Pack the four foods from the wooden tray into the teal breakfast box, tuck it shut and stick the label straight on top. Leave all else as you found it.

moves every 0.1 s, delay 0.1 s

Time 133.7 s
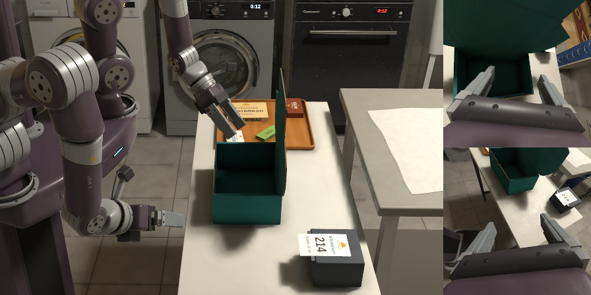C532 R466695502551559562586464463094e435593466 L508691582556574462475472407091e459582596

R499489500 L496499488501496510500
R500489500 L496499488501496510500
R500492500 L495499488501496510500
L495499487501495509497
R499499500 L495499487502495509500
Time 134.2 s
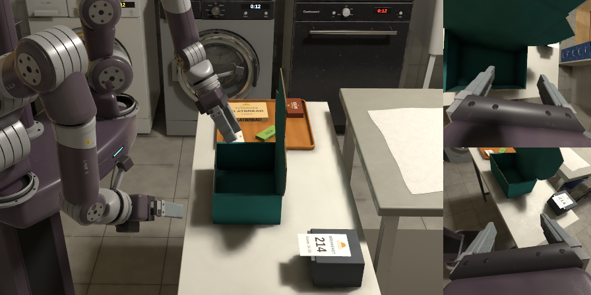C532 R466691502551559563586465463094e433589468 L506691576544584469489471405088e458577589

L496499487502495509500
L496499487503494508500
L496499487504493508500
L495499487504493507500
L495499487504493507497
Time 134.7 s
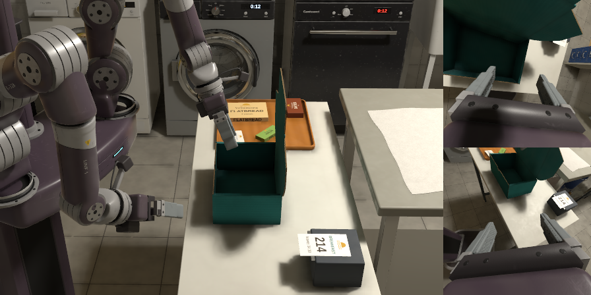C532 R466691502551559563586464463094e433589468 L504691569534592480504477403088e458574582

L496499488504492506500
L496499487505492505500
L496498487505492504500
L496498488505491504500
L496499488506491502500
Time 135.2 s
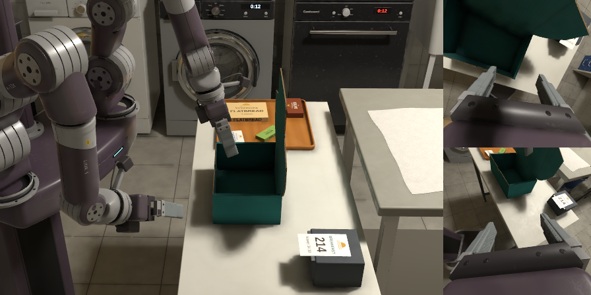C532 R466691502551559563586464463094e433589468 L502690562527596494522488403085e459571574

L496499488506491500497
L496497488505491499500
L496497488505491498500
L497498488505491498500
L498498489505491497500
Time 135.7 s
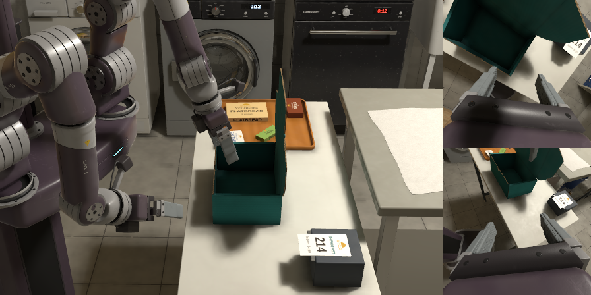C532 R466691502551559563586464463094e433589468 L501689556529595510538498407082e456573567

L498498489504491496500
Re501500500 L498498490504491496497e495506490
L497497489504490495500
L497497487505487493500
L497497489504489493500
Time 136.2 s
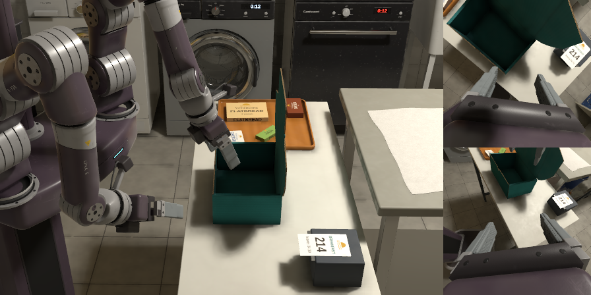C532 R466691502551559563586465463094e433589468 L500688550535590524555501417079e454576560

L498499495
hold
hold
hold
hold
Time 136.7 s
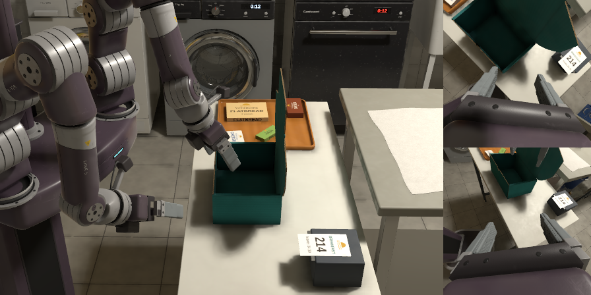C532 R466691502551559563586465463094e433589468 L500688548537589527559500419079e454577558

hold
R499499501 L499499501
R498498501
hold
R499499501
hold
R499500501
R499505501e500506499 L499505501e501504500
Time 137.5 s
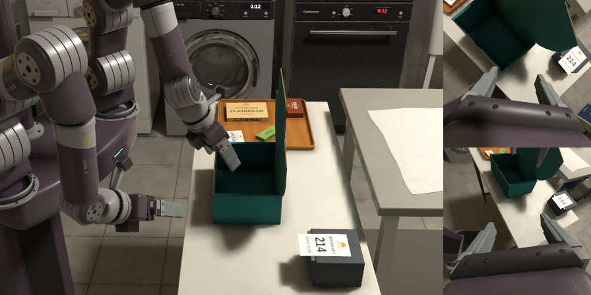C532 R466691502551559563586465463094e433589468 L500688548537589527559500419079e454577558

R499513500e499514500 L499513501e500514500
R499521500e498521501 L499520501e499522501
R500524501e498525501 L499524500e498525501
R499522501e499523501 L499523500e499524501
R499518501e499519500 L499518501e499519500
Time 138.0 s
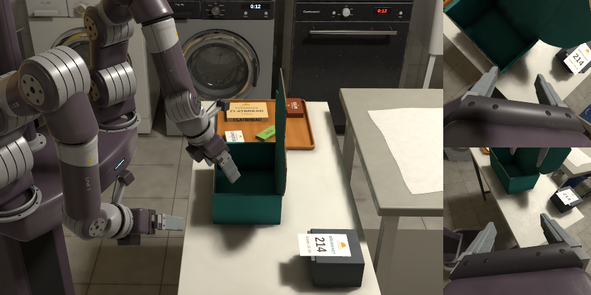C532 R466702502551559563586465463094e432600468 L500699548537589527559500419079e454588558

R499512501e500512500 L499511501e500512500
hold
hold
R499499500
hold
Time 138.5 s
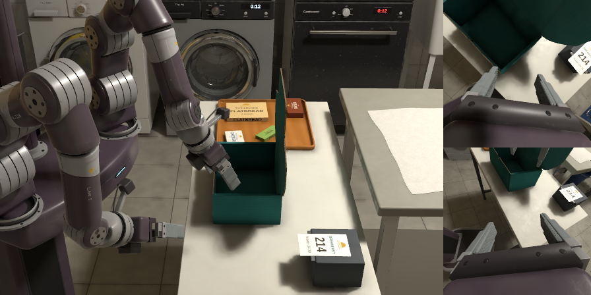C532 R466705502551559563586464463094e432603468 L500701548537589527559500419079e454590558

hold
B500502500
B498507502
B495516505
L499500503 B492526507
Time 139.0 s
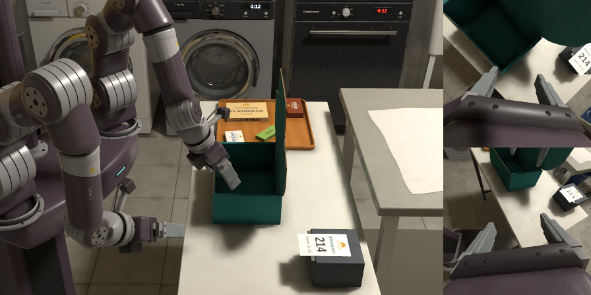C532 R467705505551558563586465463094e433603471 L500701551537589528559501419079e455590562

B489535509
B487542511
B485549513
B483555515
B482559516
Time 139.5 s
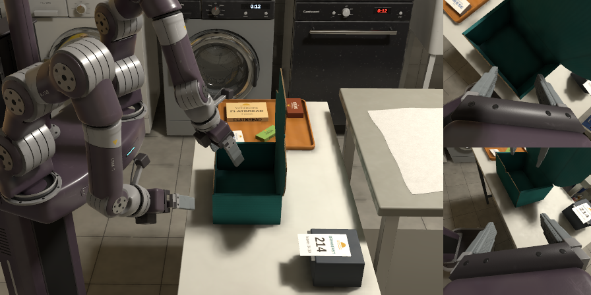C532 R472705533548559565588465467094e440603497 L504702581536589529563500422079e458590588

B480563517
B479566518
B479566518
B480566518
B480565518
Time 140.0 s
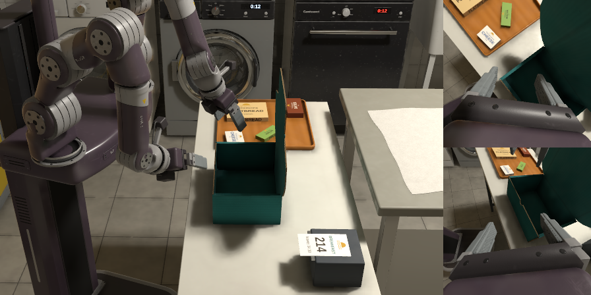C532 R478705575544559568590464473094e449603537 L506702625534589531568500426079e460590629

B481561517
B483556515
B484552514
B486545512
B488539511
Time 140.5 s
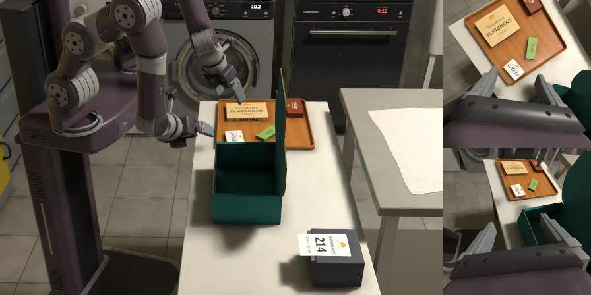C532 R481705610540559570591464479094e454603570 L506702662532589533572500430079e460591663

B491530508
B493522506
B496512503
hold
hold
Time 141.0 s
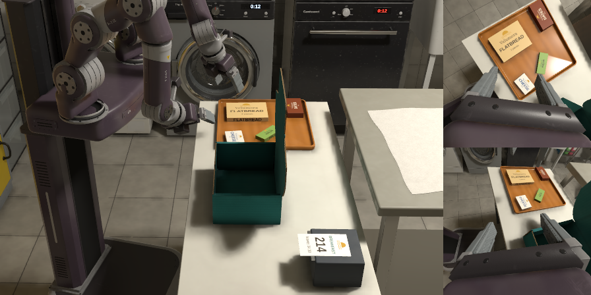C532 R481705622538559571591464480094e455603582 L506702674531589533573500432079e459591674

hold
hold
hold
hold
hold
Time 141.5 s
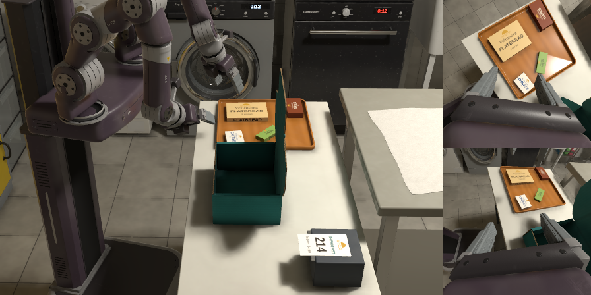C532 R481705622538559571591464480094e455603582 L506702674531589534573500432079e459590674

hold
R500499489496495497494 L509503496500500500493
R501499477491491494488 L520507492500500500486
R502500471488489493500 L529515490
R502500470488488493493 L534522490
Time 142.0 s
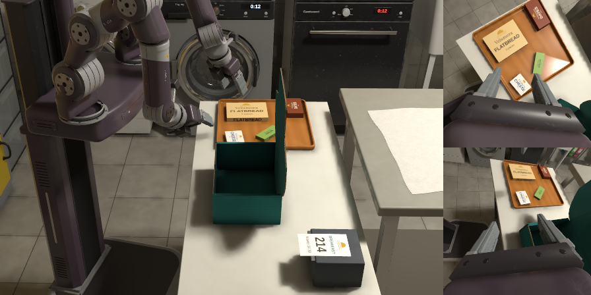C532 R482705614535564569590457494082e451601579 L513705671531589534573501432065e466595671

R502499470488488493500 L535528493
R502499470487488492494 L534530495
R502499470487488492500 L532531496
R502499470487488493494 L530531497
R503499470488488493500 L525527497
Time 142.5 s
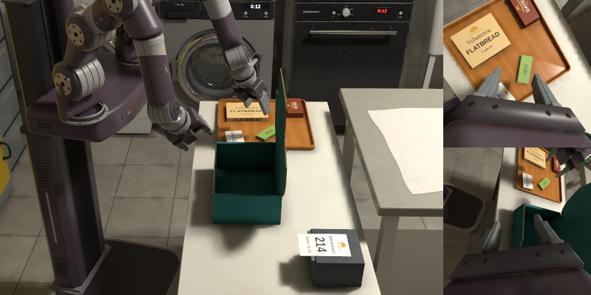C532 R483705597530574560581447524063e446597575 L531722667530589534573501432065e483610665

R502500472488489493500 L519520498
R501499482492493495500 L511510499
hold
hold
hold
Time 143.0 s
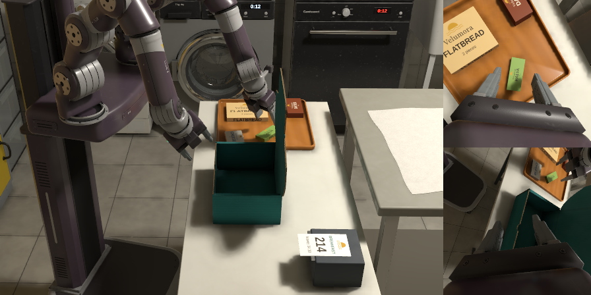C532 R484705589529579554574446539063e445596574 L536727666531589534573501432065e487616663

hold
hold
R501500488495495497493 L499485501
R502499475490490494487 L497470501500500499503
R502498470488488493500 L487461503
R502499469488488493493 L476458504500500500506
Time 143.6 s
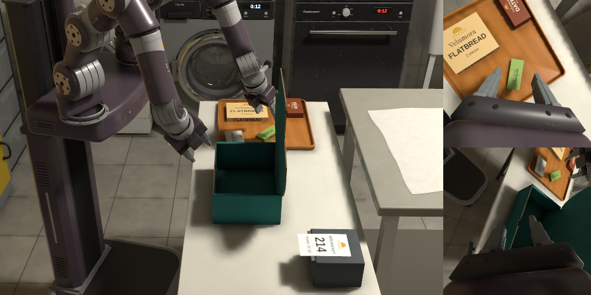C532 R484705582529582550567446551050e443596573 L536719667532589534573500432068e482608666

R502499469488489492500 L463463507
R503499470487489492494 L453472509500499501505
R503498470487488493500 L449477510
R503499470487488493493 L450479510
R504499470488489493500 L459484508
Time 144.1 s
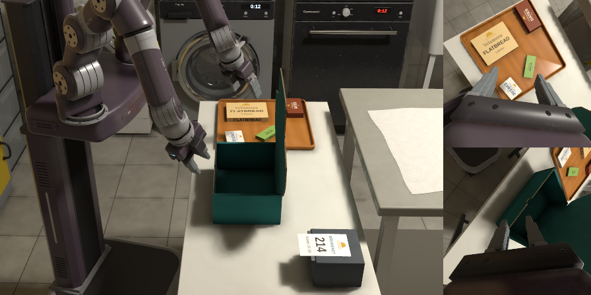C532 R486704565531588537546453575030e441596569 L514702671532589533573499432078e462592673

R504498472489489493500 L471488506
R502498482492493495500 L485494504
L494498503500500501503
hold
L499500501
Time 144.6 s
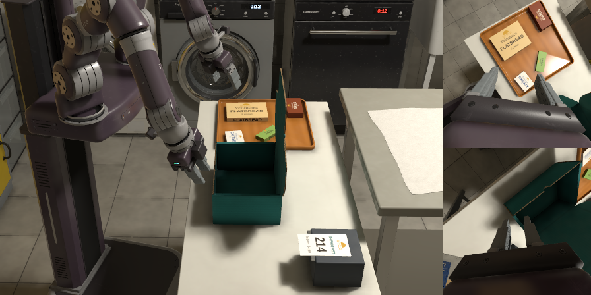C532 R487704555534590529532460586030e440597568 L504698673532589533573500432081e456589676

hold
hold
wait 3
R499499502
hold
hold
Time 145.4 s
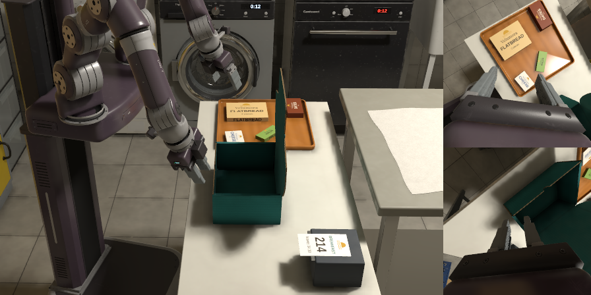C532 R487704556534590529532460586030e440597568 L504699673531589533573500432081e456589676

hold
R501498488495495497494 L510505497500500500492
R503498475490490494488 L521512494500500500485
R504498469488488493500 L530520492
R504498469488488493493 L535526491
R504498469488489492500 L536531493
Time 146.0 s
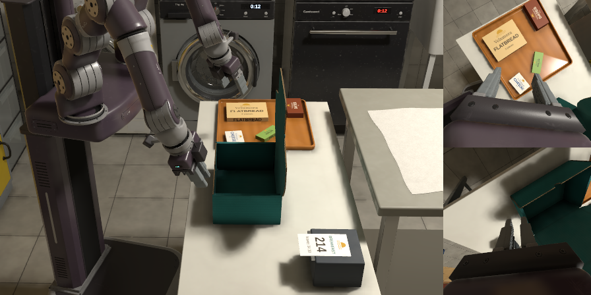C532 R488703545538590521517471594011e439598565 L514705670531589534573501432066e468596670

R504498470487489492496 L535534495500500499500
R503497471487488493500 L533534497
R503497471487488493495 L532534498
R504497473489490493500 L527529498499500499500
R503497477491492494500 L521522498
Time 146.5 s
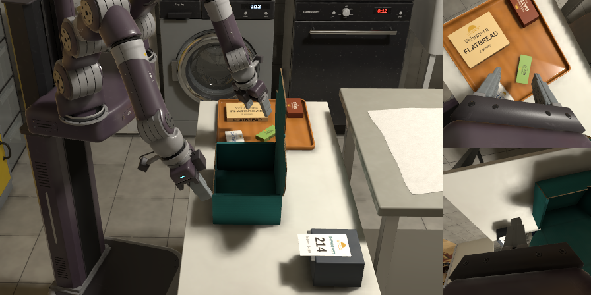C532 R491703529546588510493493599000e437601559 L532723667530589534574501432066e485613664

R501497488494495496500 L511512499
hold
hold
hold
hold
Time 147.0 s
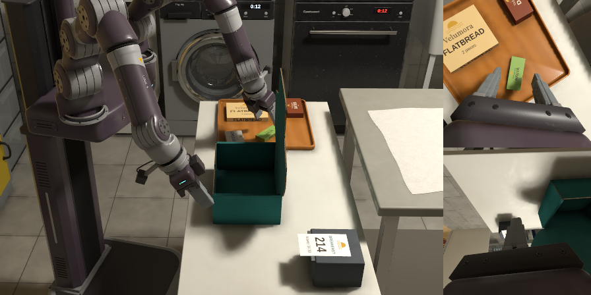C532 R491702524550586507486500599000e436602558 L536728666531589534574500433066e487617663

hold
L502508504
R499499501 L504517507
L504521506
L502521504
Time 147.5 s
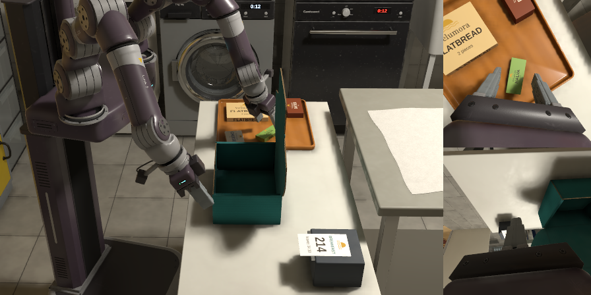C532 R491702524550586507486500599000e437602558 L538734668531589534574500433066e490622663

L500518502
L500514501
L499508501
L499502501
hold
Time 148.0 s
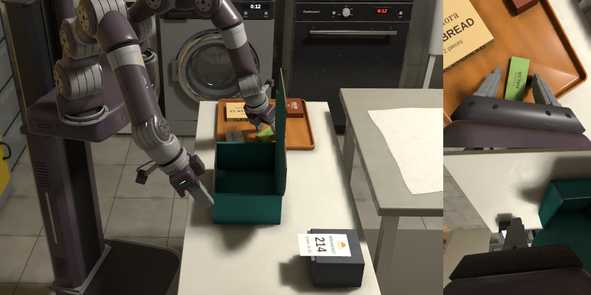C532 R491702524550586507486500599000e436602558 L538740668531589534574500432066e492627663

L500499501500500500497
L500499501500500500496
L499500501500500500497
L499500501
L499499501500500500497
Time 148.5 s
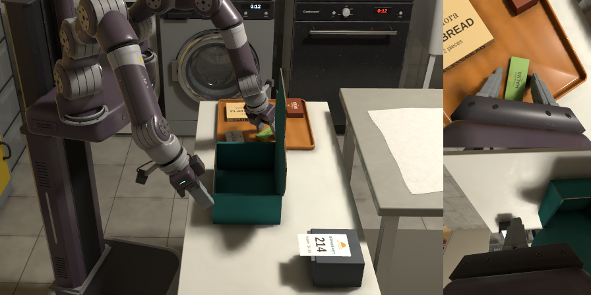C532 R491702524550587507486500599000e437602558 L538740668531589534574500432060e492627662

hold
L499499501500500500497
hold
L500500501500500500497
hold
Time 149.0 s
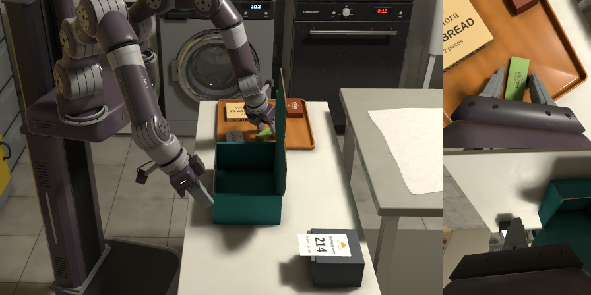C532 R491702524550586507486500599000e437602558 L538740668531589534574500432051e492627662

L499499501500500500497
L499499501
L499500501500500500497
hold
L499499501499500499497
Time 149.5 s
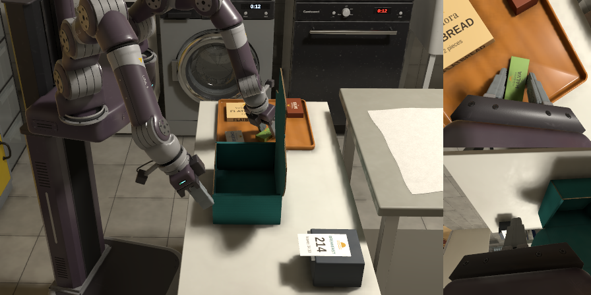C532 R491702524550586507486500599000e437602558 L538740668531589534574501432045e492627662

hold
L499499501500500500497
hold
L500499501500500500497
hold
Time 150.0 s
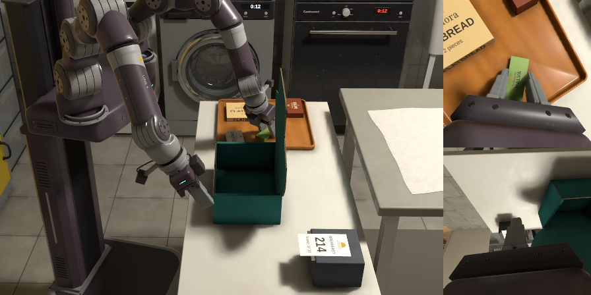C532 R491702524550587507486500599000e437602558 L538740668531589534574500432038e492627662

hold
hold
L499486501
L498471500500501500500
L494460492500506500500
L488456483500511500500
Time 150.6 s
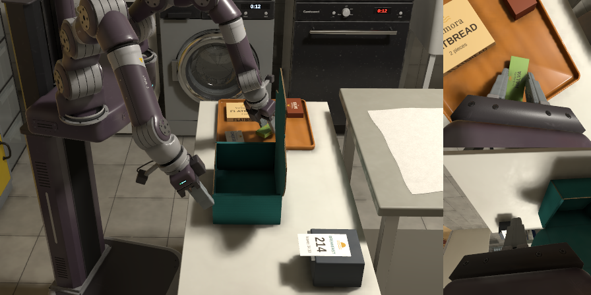C532 R491702524550587507486500599000e436602558 L538733667532589533573500431038e488618663

L481460472500514500500
L475469463500515500500
L474476457500515501500
L476479452500516501500
L481485449500516501500
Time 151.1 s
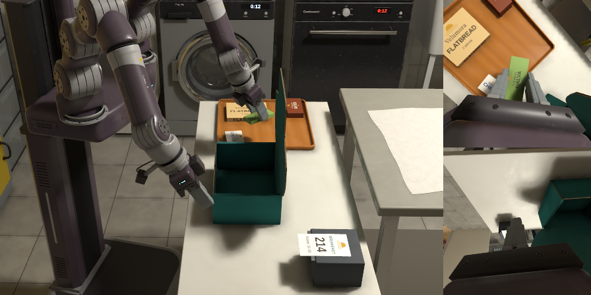C532 R491702524550587507486500599000e437602558 L526715649539589524552500415038e473605658

L487489446500515500500
L493495444500515500500
L498499444499515501500
L502502443499516501500
L504503442499516500500
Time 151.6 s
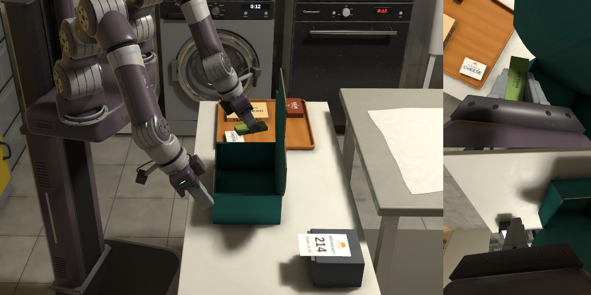C532 R491702524550587507486500599000e437602558 L522711620544589513526501404038e468609647

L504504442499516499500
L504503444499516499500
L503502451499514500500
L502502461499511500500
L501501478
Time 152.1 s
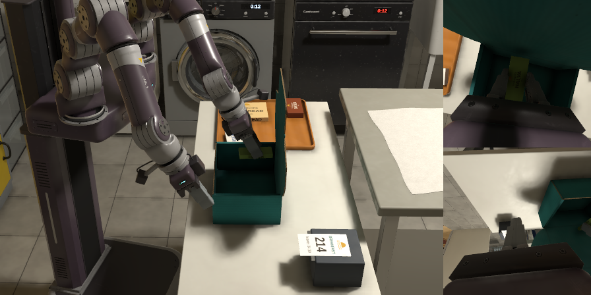C532 R491702524550587507486500599000e437602558 L524714591546589501500501400038e468620636

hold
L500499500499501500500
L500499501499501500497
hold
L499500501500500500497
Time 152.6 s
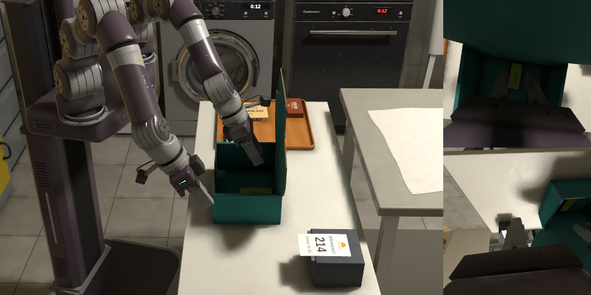C532 R491702524550587507486500599000e437602558 L524714587546589498496500400033e468621635

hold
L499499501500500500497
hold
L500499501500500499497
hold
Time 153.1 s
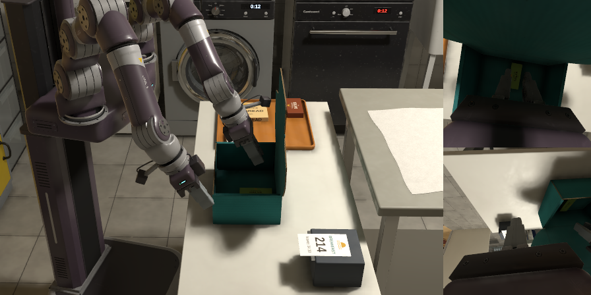C532 R491702524550586507486500599000e437602558 L524714587546589499496500400023e468621635

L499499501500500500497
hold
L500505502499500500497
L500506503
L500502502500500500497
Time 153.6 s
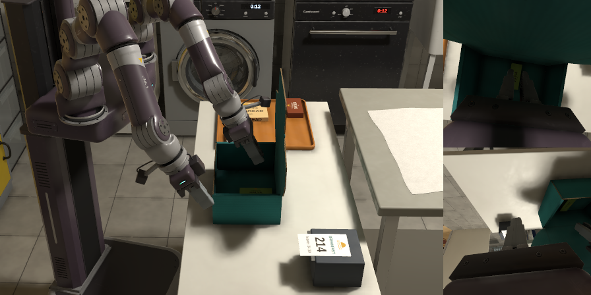C532 R491702524550586507486500599000e437602558 L525716587546589498496500400017e469622635

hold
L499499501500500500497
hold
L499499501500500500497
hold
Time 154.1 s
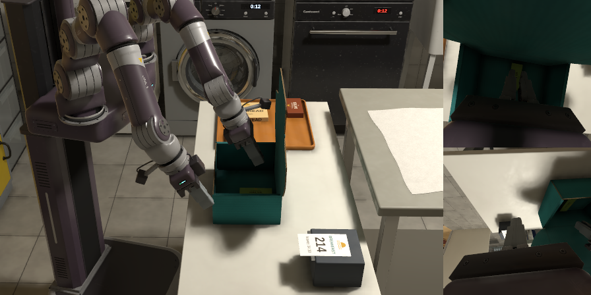C532 R491702524550586507486500599000e437602558 L525716587546589499496500400007e469622635

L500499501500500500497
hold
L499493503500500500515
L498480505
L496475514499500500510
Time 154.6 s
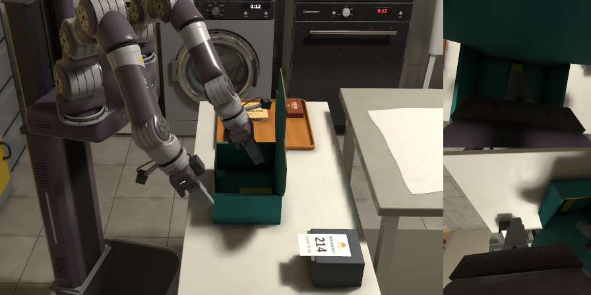C532 R491702524550587507486500599000e437602558 L525714588546589499496501400015e468619636

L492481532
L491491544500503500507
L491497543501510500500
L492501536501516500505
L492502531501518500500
